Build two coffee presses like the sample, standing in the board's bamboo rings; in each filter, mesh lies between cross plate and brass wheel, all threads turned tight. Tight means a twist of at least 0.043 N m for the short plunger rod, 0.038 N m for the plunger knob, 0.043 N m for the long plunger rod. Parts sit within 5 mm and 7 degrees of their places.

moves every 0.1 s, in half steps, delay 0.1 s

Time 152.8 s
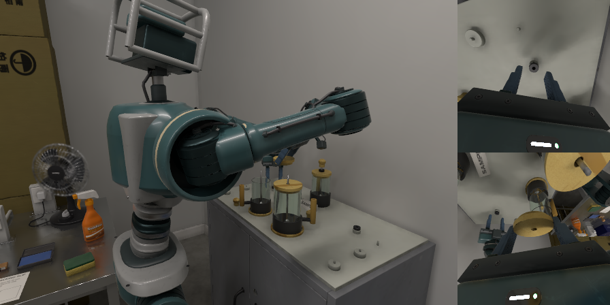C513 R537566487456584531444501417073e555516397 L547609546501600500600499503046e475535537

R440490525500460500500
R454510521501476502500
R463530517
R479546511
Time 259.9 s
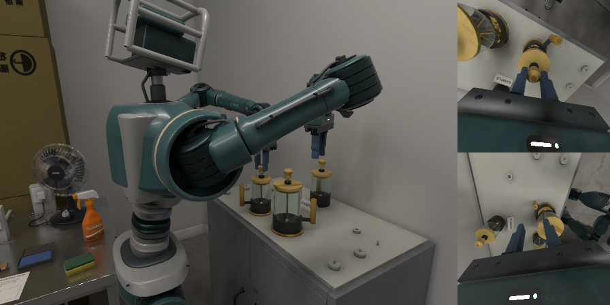C513 R564557453500600501436501423038e554501378 L525577492501600500436500577027e467509537

L500516500498546501500
L502516499498556501500
L502516499498554501500
L500516500498534501500
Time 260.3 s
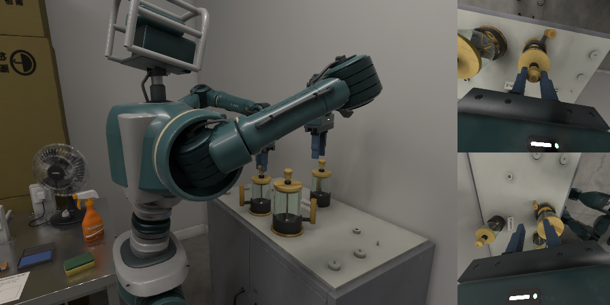C513 R564557453500600501436501423038e554501378 L525577492501600500467500594027e467511538

hold
hold
L501508497500502500500
L501502497500502500511
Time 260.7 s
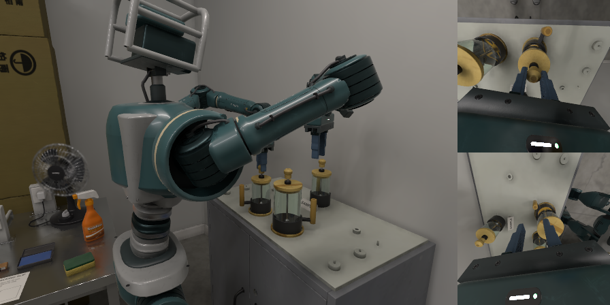C513 R564557453500600501436501423038e554501378 L525577492501600500471500596027e467511538

hold
L500500500
hold
hold
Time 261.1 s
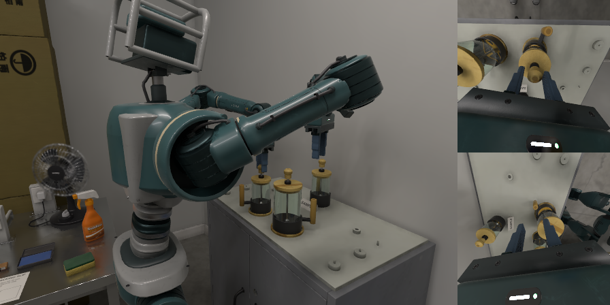C513 R565557453500600501436501423038e554501378 L525577492501600500472500596038e467511538

hold
L500472500
L499444503
L498428511e481464496
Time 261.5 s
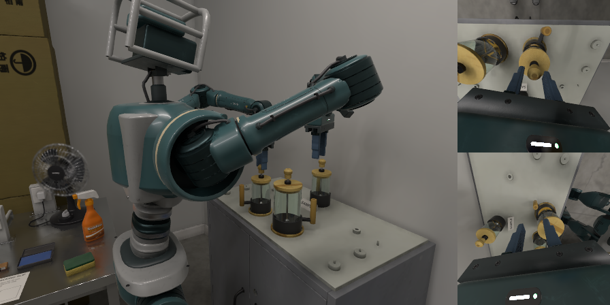C513 R565557453500600501436501423038e554501378 L525571492501600500472500596038e466509538

L494428523e474468500
L491442542
L489462560498500501533
L484484578
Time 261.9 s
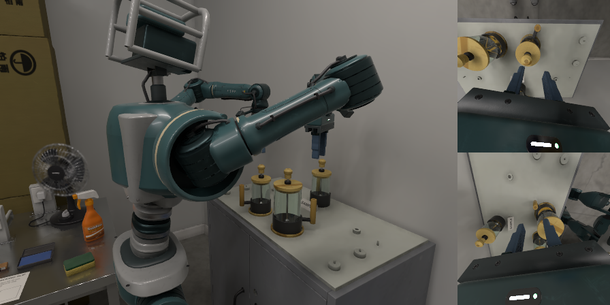C513 R565557453500600501436501423038e554501378 L523559501501600500472501596041e459505540

L481498584
L483506573
L488506555
L494504530
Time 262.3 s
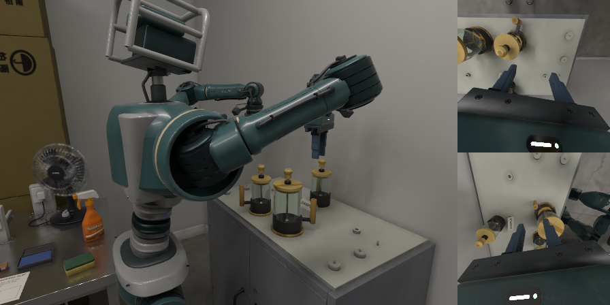C513 R565557453500600501436501423038e554501378 L520559516501600499472501596071e451508544

hold
hold
hold
hold
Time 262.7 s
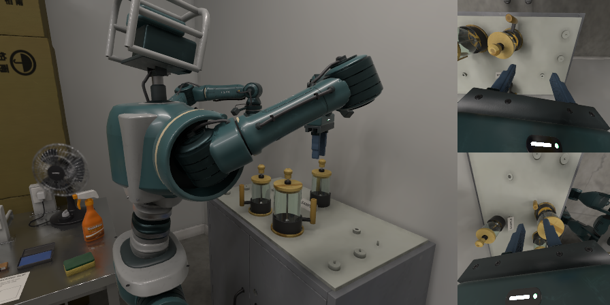C513 R565557453500600501436501423038e554501378 L520559517501600500472501596071e450509545

hold
hold
hold
hold
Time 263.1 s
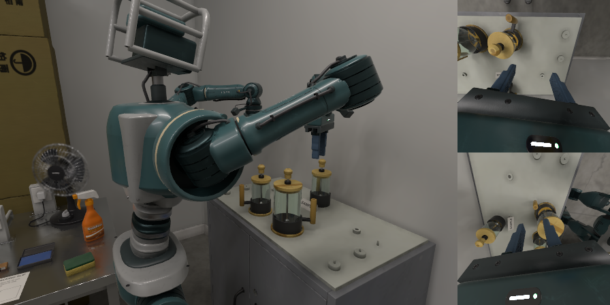C513 R565557453500600501436501423038e554501378 L520559517501600500472501596071e450509545

hold
hold
hold
hold
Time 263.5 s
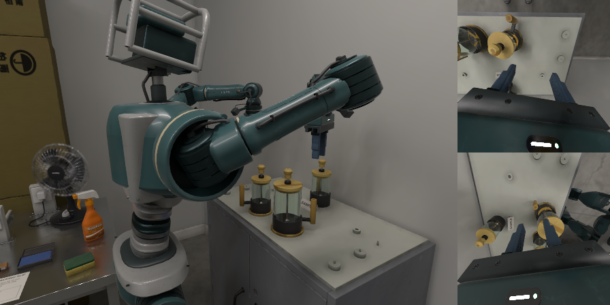C513 R565557453500600501436501423038e554501378 L520559517501600500472501596071e450509545

done
